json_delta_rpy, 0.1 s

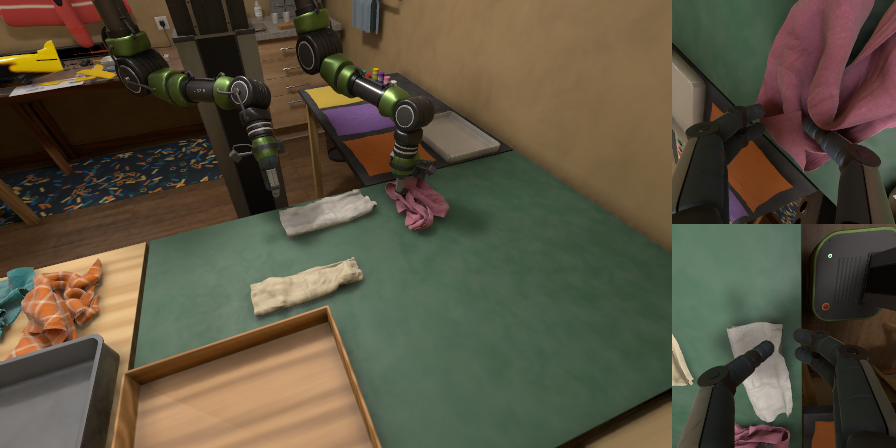R 409 47 102, 0 0 -100, -100 -3 0, 21, tips 0 -20 145, 12 19 147, -12 19 147. L 467 444 49, -22 45 -87, 39 -77 -50, 41, tips 0 30 146, 12 -29 147, -12 -29 147. Base. Camera 1090 9 600, -68 21 -70, 33 94 -4

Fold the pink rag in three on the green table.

{"left": {"position": {"x": -0.4, "y": 0.7, "z": 0.0}}}
